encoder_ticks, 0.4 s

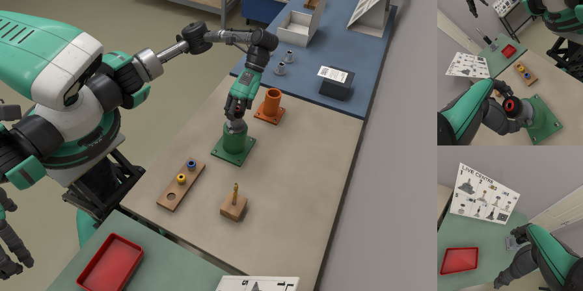R joints 156 63 -88 105 -86 114 -122, 414 -294 1234, 0 0 -100, 93 -36 0, 96, tips 15 -12 123, 21 106 124, 4 106 125, -13 107 122, -28 104 102. L joints 136 73 -100 88 134 -96 -61, 461 326 1072, -1 0 -100, -6 100 0, 58, tips 15 -10 124, 24 -83 126, 6 -84 125, -10 -41 59, -22 -40 54. Torso joints 172. Base. Camera 796 -253 1708, -36 52 -78, 81 59 1
3825,2765,1050,3246,1064,3349,659,96,15,-12,123,21,106,124,4,106,125,-13,107,122,-28,104,102,3592,2873,910,3053,3575,954,1357,58,15,-10,124,24,-83,126,6,-84,125,-10,-41,59,-22,-40,54,172,0,0,2048

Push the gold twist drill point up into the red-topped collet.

3825,2766,1050,3246,1064,3349,659,96,15,-12,123,21,106,124,4,106,125,-13,107,122,-28,104,102,3613,2866,927,3048,3564,959,1430,58,15,-10,124,24,-84,126,6,-83,126,-10,-39,65,-21,-39,59,172,0,0,2048
